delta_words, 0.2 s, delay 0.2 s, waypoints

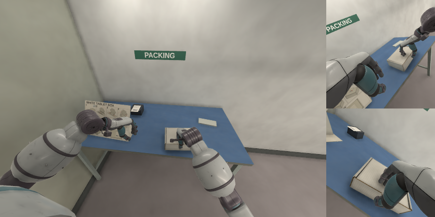R 119 656 499, -3 100 6, 1 -6 100, 48, tips 21 24 153, 30 92 155, 6 92 155. L -192 512 442, 20 98 5, -51 14 -85, 24, tips 21 -36 153, 30 -80 154, 6 -81 154. Base. Head 17 36. Camera 1552, 0 58 81, 100 0 0

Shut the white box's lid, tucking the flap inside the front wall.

R left 2 up 29 away 3 tipnear 1 close 7t500504500i500493499m500497500 L away 1 tipright 1 open 1t500500500i500500500m500500500 B501500500 E498501
